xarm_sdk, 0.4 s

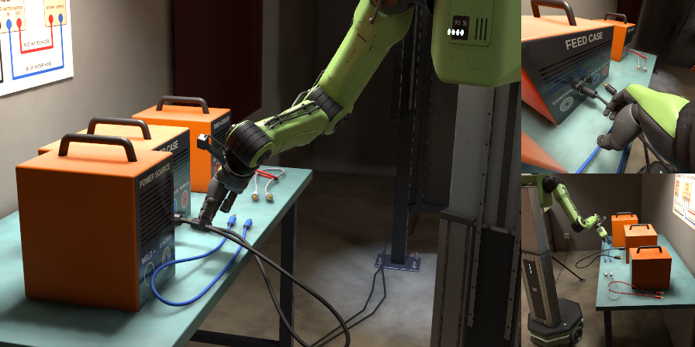R 295 -463 92, 34 -28 -90, -77 -63 -9, 38, tips 15 20 124, 24 73 126, 7 73 125, -10 40 66. Base. Camera 1283 602 588, -71 -65 -27, -68 73 1
arm.set_servo_cartesian([295.5, -463.2, 91.7, -174.1, -25.2, -53.1])
arm.set_gripper_position(338)
arm.move_thumb(15.0, 20.3, 124.3)
arm.move_index(23.7, 73.4, 125.7)
arm.move_middle(6.7, 73.4, 125.4)
arm.move_ring(-10.0, 40.3, 65.8)
base.move(0.0, 0.0, 0.0)

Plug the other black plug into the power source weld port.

arm.set_servo_cartesian([295.0, -463.4, 91.8, -174.1, -25.2, -53.2])
arm.set_gripper_position(337)
arm.move_thumb(15.1, 20.3, 124.3)
arm.move_ring(-10.0, 40.6, 65.5)
base.move(0.3, 0.0, -11.2)
